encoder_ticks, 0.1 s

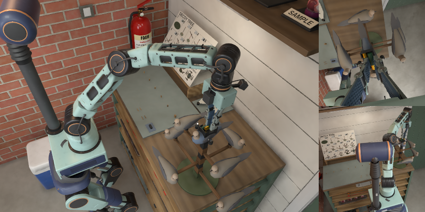R joints 15 35 -48 51 26 103 -55, 462 -332 392, 0 0 -100, 7 -100 0, 12. Torso joints 327. Base. Camera 35 -785 1092, 30 63 -72, 90 -43 0
2216,2444,1502,2629,2342,3218,1424,12,327,0,0,2048

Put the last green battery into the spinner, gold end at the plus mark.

2204,2434,1501,2660,2336,3192,1421,0,327,0,0,2048
